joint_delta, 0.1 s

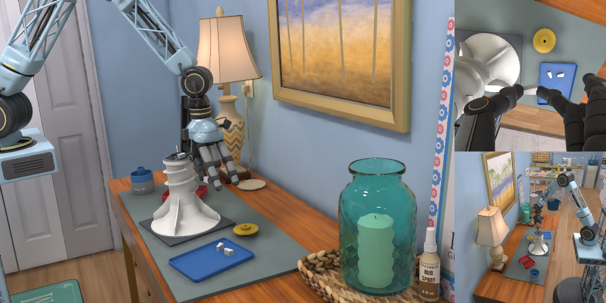R joints 32 31 -4 113 1 35 47, 549 -375 978, 0 -1 -100, 10 -99 0, 20, tips 0 -23 175, 30 100 175, 0 20 177, -30 105 172. Torso joints 561. Camera -22 -1596 1414, 45 85 -26, 87 -49 -8

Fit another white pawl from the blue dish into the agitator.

R455457496499498544547486t500511496i500500500m500485495r500504497
